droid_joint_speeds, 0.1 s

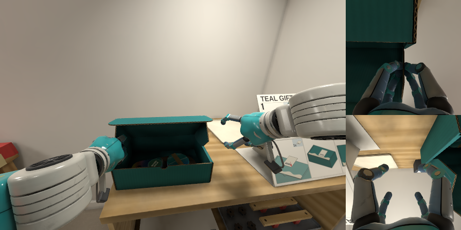R joints 42 60 -64 129 8 -74 41, 477 -245 156, 80 2 -60, 43 68 59, 82, tips 0 -48 123, 48 0 123, 0 48 123, -48 0 123. L joints 33 32 -67 115 -27 -81 39, 488 129 129, 94 0 -34, -25 69 -68, 2, tips 0 7 123, 7 0 123, 0 -8 122, -7 0 123. Torso joints 558. Base. Camera 168 -10 342, 93 -9 -35, -10 -100 0

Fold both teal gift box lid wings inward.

[0.81, 0.15, 0.12, -0.41, 1.59, 0.22, -0.58, 0.34, 0.000, 0.000, 0.000, 0.000, 0.000, 0.000, 0.000, 0.000, 0.000, 0.000, 0.000, 0.000, 0.00, 0.00, 0.00, 0.01, 0.00, 0.00, 0.00, 1.00, 0.000, 0.000, 0.000, 0.000, 0.000, 0.000, 0.000, 0.000, 0.000, 0.000, 0.000, 0.000, -0.002, 0.000, 0.000, 0.00]
